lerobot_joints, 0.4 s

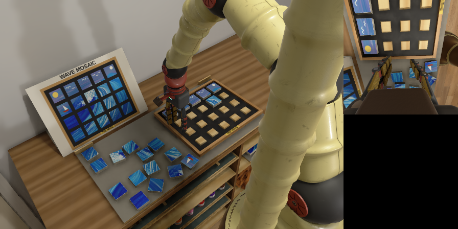R joints -9 27 34 88 -1 30 80, 600 91 96, 2 0 -100, -94 -33 -1, 59. Torso joints 263. Base. Camera -160 341 940, 68 -20 -70, -33 -94 -5
{"j1.pos": -9.1, "j2.pos": 26.5, "j3.pos": 34.3, "j4.pos": 87.6, "j5.pos": -0.6, "j6.pos": 30.4, "j7.pos": 80.5, "grip.pos": 44, "t1.pos": 263.1, "forward.pos": 0.0, "left.pos": 0.0, "turn_left.pos": 0.0}

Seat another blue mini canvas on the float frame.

{"j1.pos": -20.5, "j2.pos": 19.9, "j3.pos": 37.9, "j4.pos": 96.1, "j5.pos": 0.0, "j6.pos": 25.4, "j7.pos": 91.3, "grip.pos": 44, "t1.pos": 263.1, "forward.pos": 0.0, "left.pos": -0.1, "turn_left.pos": 0.0}
